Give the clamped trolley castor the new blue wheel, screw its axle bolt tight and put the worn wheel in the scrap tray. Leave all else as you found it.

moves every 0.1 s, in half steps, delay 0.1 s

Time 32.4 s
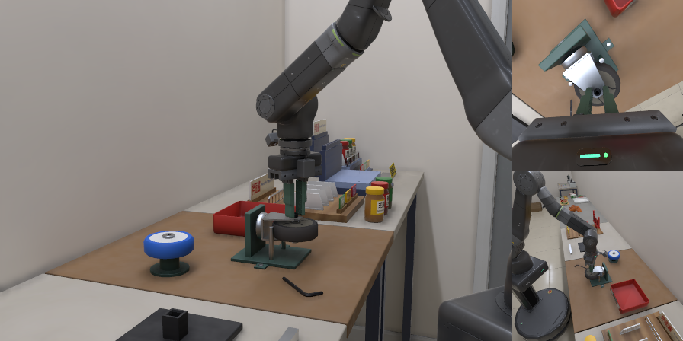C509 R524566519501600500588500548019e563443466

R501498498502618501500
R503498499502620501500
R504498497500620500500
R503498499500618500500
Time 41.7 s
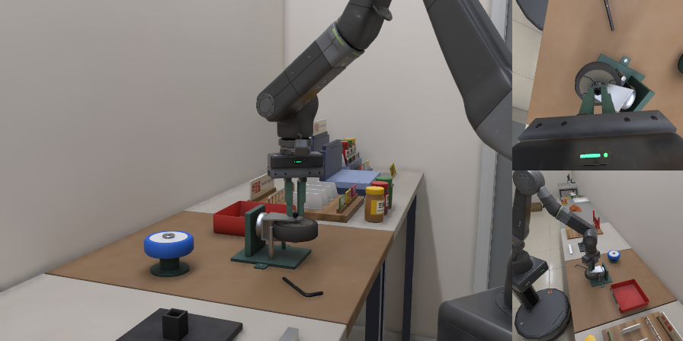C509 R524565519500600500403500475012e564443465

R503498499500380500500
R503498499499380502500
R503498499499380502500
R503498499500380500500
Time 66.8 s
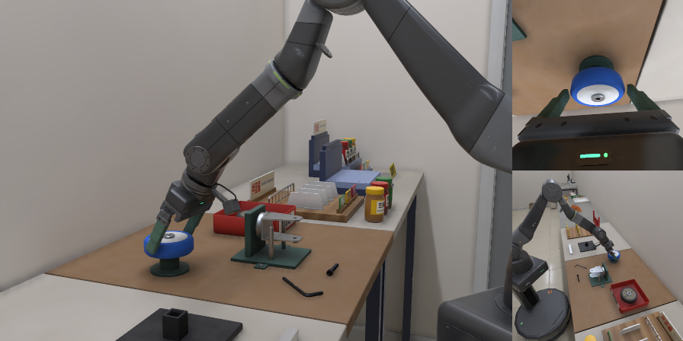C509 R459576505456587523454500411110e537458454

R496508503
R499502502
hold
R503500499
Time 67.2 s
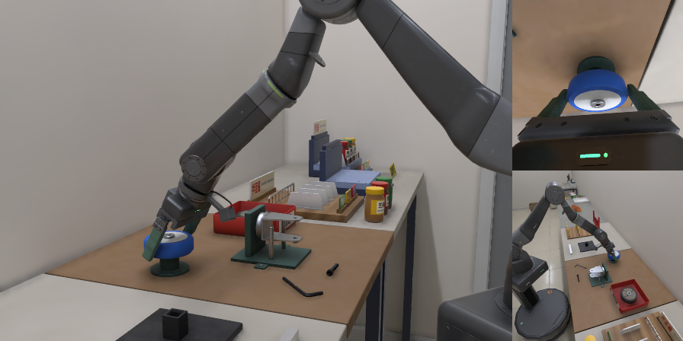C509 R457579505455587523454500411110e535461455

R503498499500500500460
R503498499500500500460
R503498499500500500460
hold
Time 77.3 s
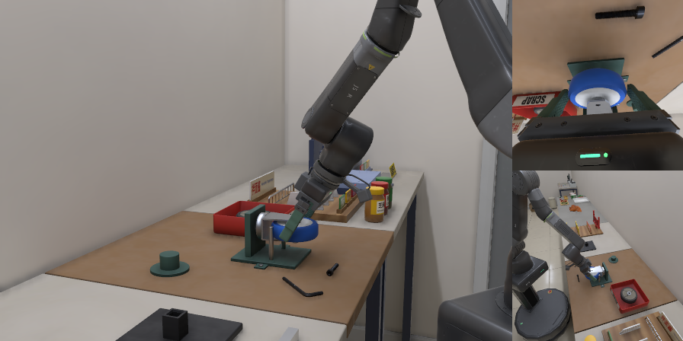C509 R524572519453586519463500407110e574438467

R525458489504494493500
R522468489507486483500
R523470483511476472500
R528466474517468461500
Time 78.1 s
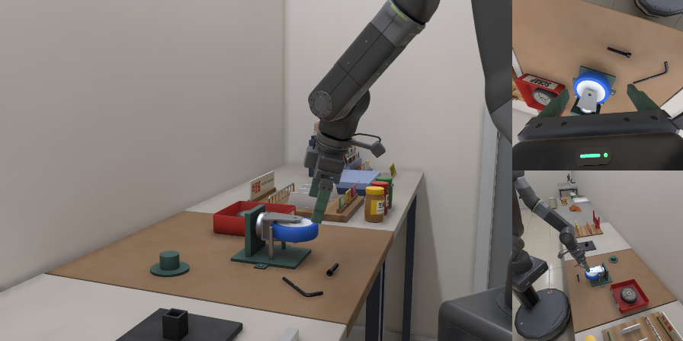C509 R534559510483596523500524403110e579431451

R512510461525452443460
R511514465524452445460
R511518467524454445500
R510522469524454445500
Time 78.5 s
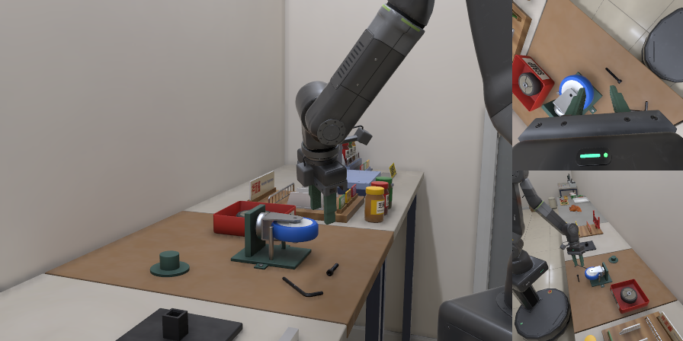C509 R537562501514589543549531419034e567434445

R510526469522452444500
R508530470522454444500
R505534475522458448500
R504538481520464456500
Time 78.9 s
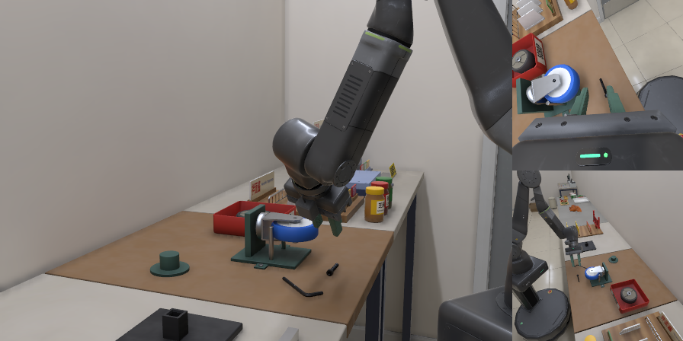C509 R539568494530570565583515446034e549444440

R504532489512474470500
R505522496505486482500
R504512500502494492500
R502506501502496497500
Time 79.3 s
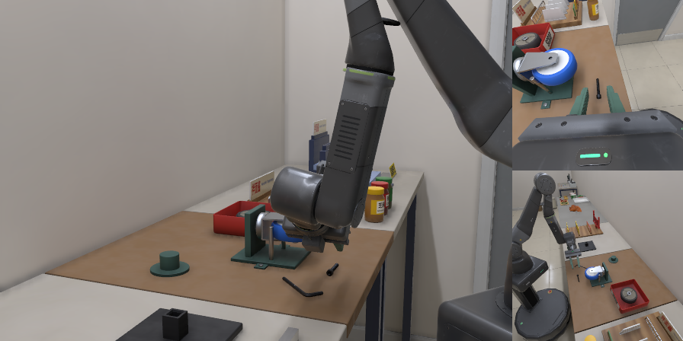C509 R539573492531558575592501461034e540451439

hold
hold
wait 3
R503498502
hold
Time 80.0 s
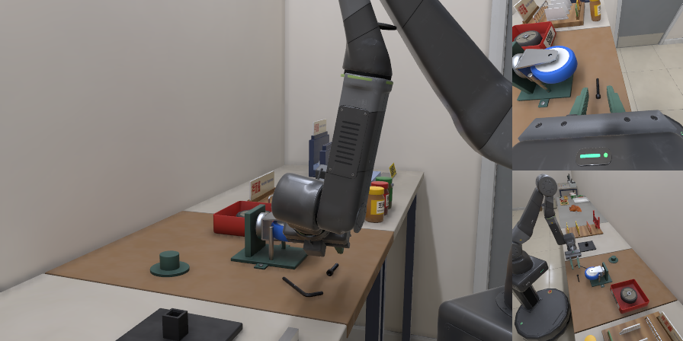C509 R539574492531557576593500463034e538453439

hold
R502500501
hold
R502502501
R503510506
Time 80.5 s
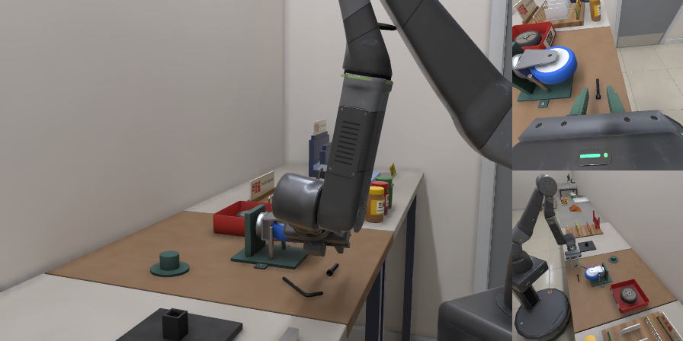C509 R539575493531557576593500463034e538453440

R505522512
R508542518500502500500
R507554520
R506548515
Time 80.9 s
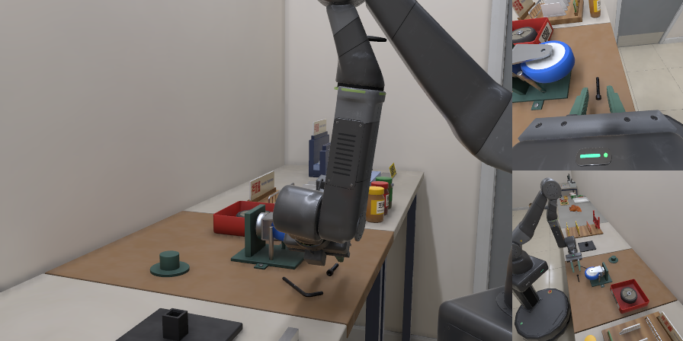C509 R540583496531557576592500462034e533460445

R506534506
R504518500499500502500
R503508499
hold
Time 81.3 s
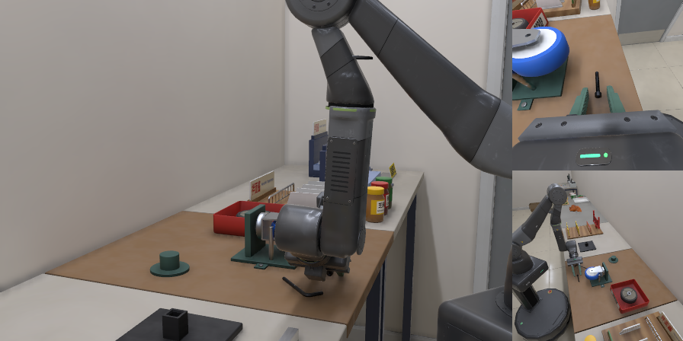C509 R540588497531557576592500462034e529464448

hold
R503500499500500500473
hold
hold
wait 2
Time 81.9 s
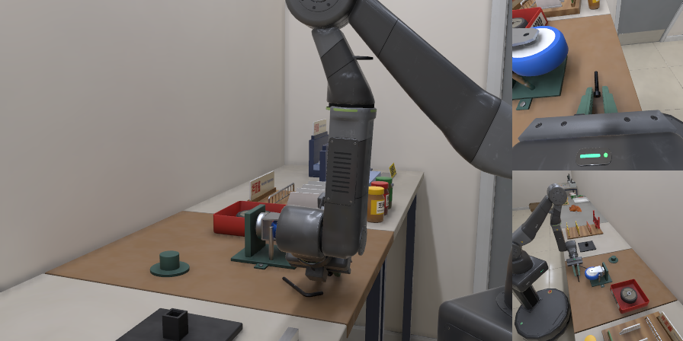C509 R540588497531557576593500462012e529464448

hold
hold
hold
R500486500
R502468501
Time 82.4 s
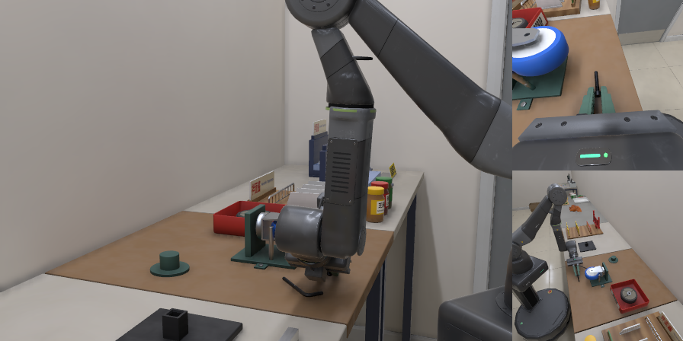C509 R540588497531557576592500462012e529464448

R503450502496500503500
R506440506488500505500
R508430511474500510500
R512424516462502515500
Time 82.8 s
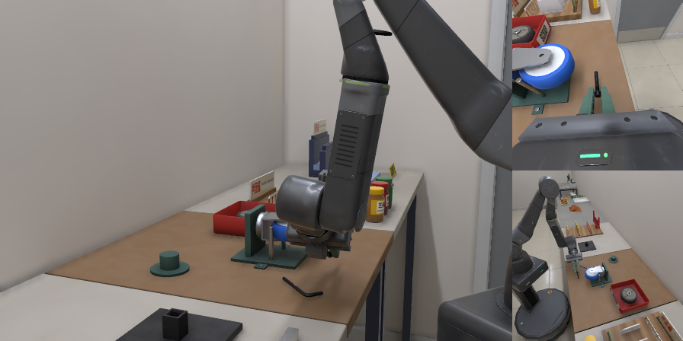C509 R541575498529566569592500462012e545449446

R514428519455502519500
R512438520453500519500
R511448522455500519500
R511454522456500517500
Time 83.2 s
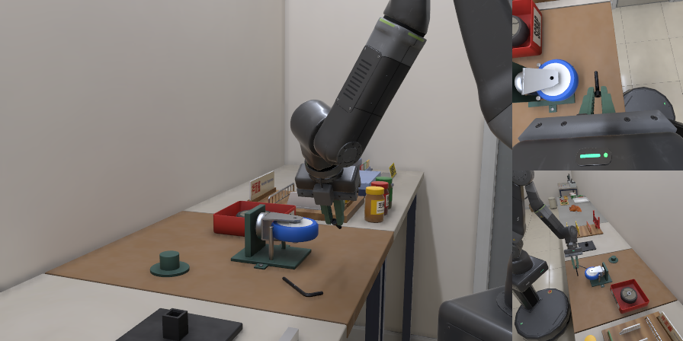C509 R543561503518589543592500461012e571433446

R512456523456500517500
R511456525454500518500
R504450530445500520500
R491446536439500523500
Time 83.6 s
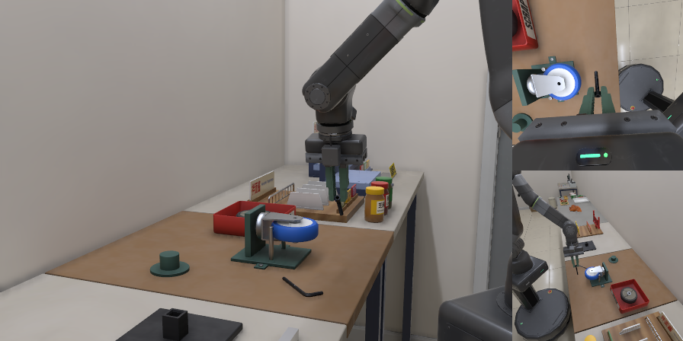C509 R545551509505599509592498461012e582430450

R467450539438500525500
R447464537441500524500
R430484532446500523500
R424502526453500519500
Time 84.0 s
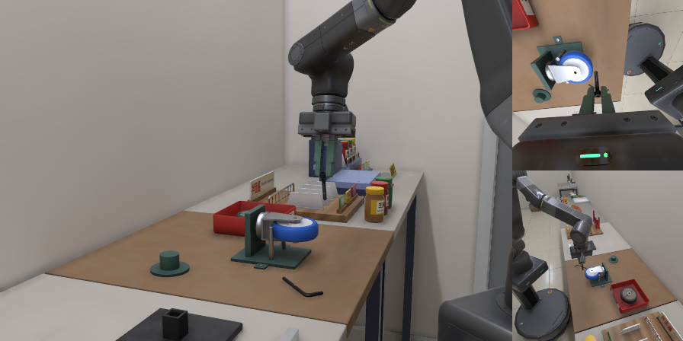C509 R537543516490595471592498461012e580434462

R437518518467500514500
R460526510482500508500
R483522502
R496518500497502501500
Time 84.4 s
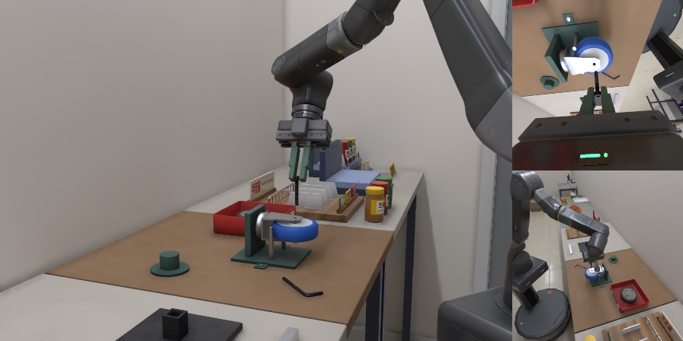C509 R524548520482585451593498462012e571446479

R501512498
R502508501500500500500
hold
R501500498
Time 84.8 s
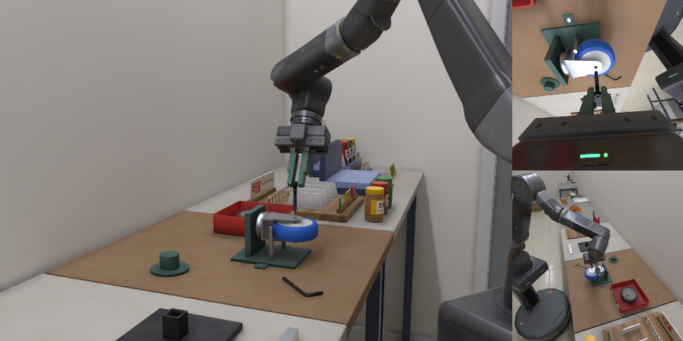C509 R524550520482585451592497462012e570447480

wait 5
R502498497
hold
hold
hold
R501504498
R502510497
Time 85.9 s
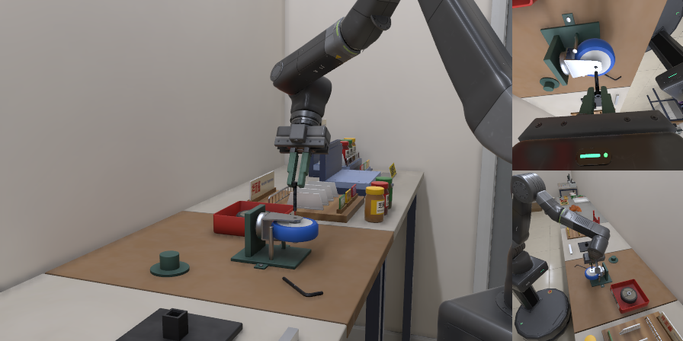C509 R524550520482585451592497462012e570447479

R502510497
hold
R501502498
hold
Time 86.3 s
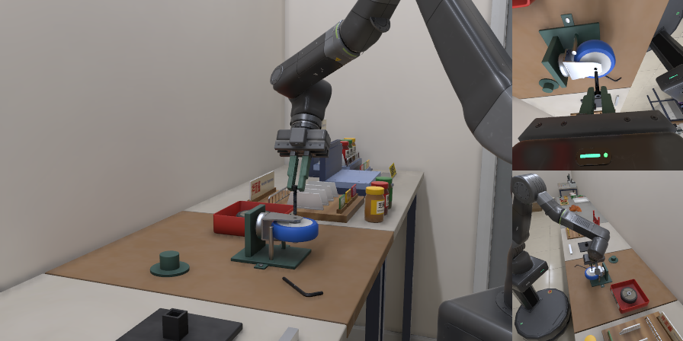C509 R524552519482585451592497462012e569448480

hold
hold
R503500499499500502500
R502504501
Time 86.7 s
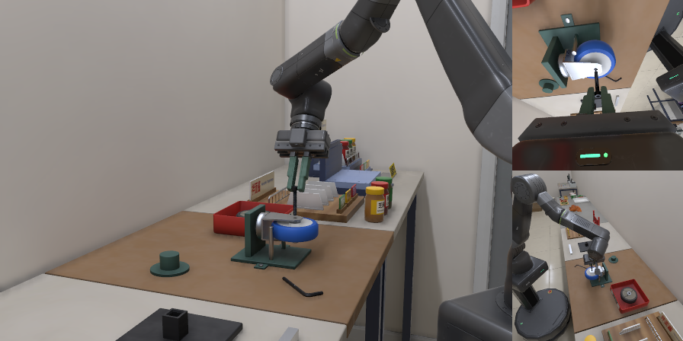C509 R524552519482585451592498462012e569448480

R502508501
R503510499
R503510499
R501508498
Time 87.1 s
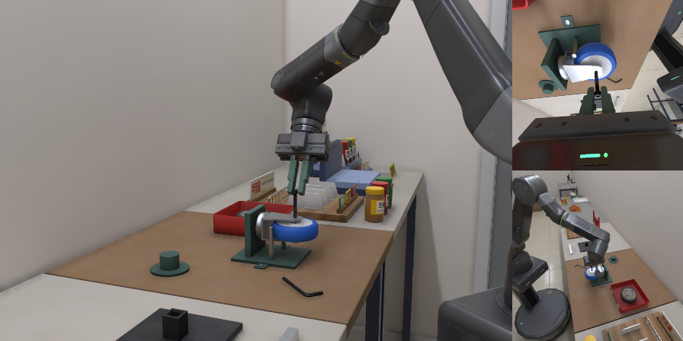C509 R524554520482585450592498462012e569449481

R501508498
R501510498
R501512498
R501510498
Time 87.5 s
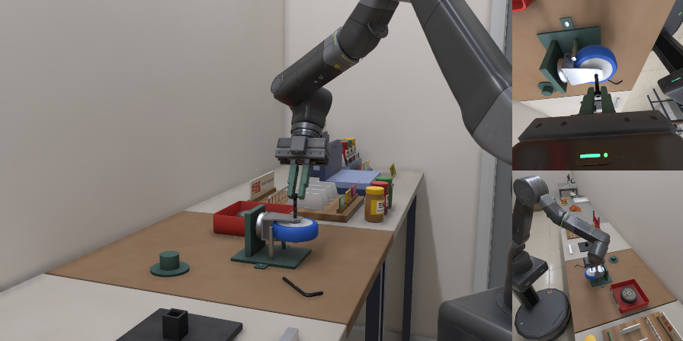C509 R524557520482585450592498462012e568450482

R503510499
R503510499
R501510498
R501508498
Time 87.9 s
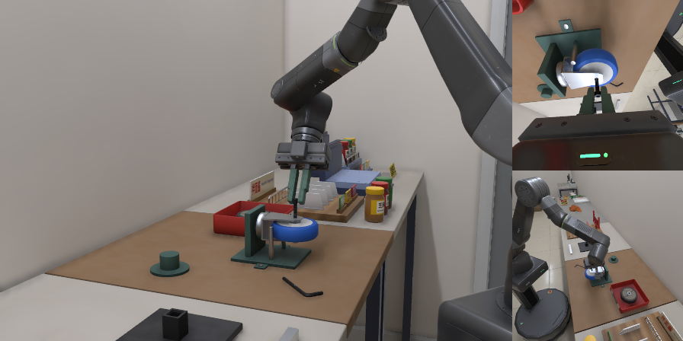C509 R524559520481585450592498462012e567451483

R501510498
R503510499
R501510498
R501510498
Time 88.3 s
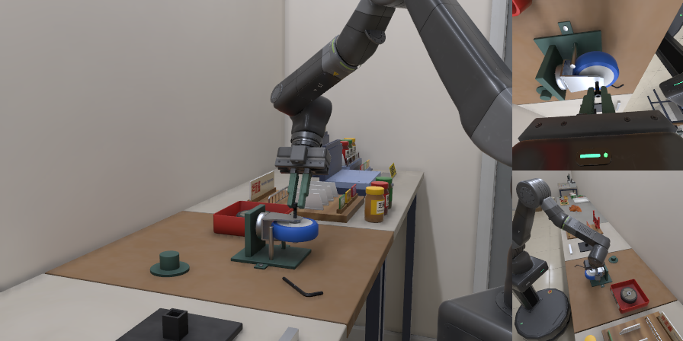C509 R524561520482585450592498462012e567452484

R501510498
R503510499
R503510499
R502510497
